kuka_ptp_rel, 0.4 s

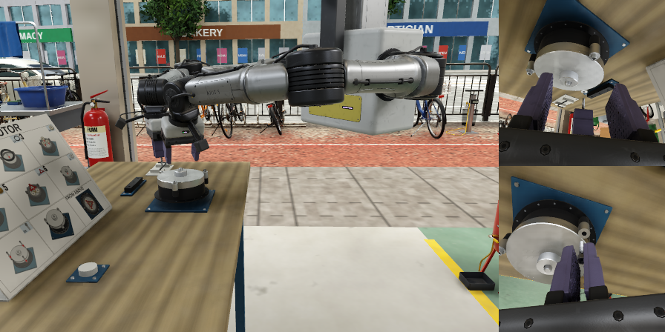R joints 88 47 -93 101 89 -86 -118, 529 -241 139, -3 0 -100, -13 -99 0, 9. L joints 92 11 -98 84 104 -62 -30, 527 -90 163, -6 -39 -92, 99 -16 0, 60. Torso joints 335. Base. Camera 886 799 399, -52 -81 -27, -84 54 -1

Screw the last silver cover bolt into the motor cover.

R: PTP_REL {A1 -0.33, A2 0.66, A3 -0.08, A4 0.84, A5 -1.35, A6 0.98, A7 -0.83}
R: GRIP(0.3)
